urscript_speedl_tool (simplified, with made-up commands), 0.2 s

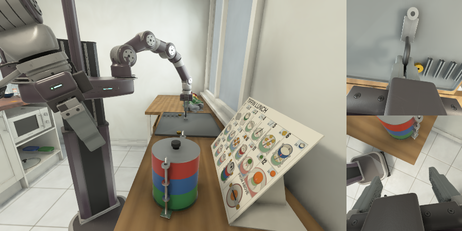R -168 130 295, 30 93 20, 54 0 -84, 94. L 103 317 1169, 0 100 0, -100 0 7, 9. Base. Camera 1250, 0 30 95, 100 -1 0

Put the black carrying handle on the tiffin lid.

right: speedl(in_tool([-0.002, 0.000, -0.001, 0.00, 0.00, 0.00]), a=5)
right: rq_move(0)
left: speedl(in_tool([0.183, 0.018, -0.086, 0.00, 0.00, 0.06]), a=5)
left: rq_move(255)
set_base([0.000, 0.000, 0.00])
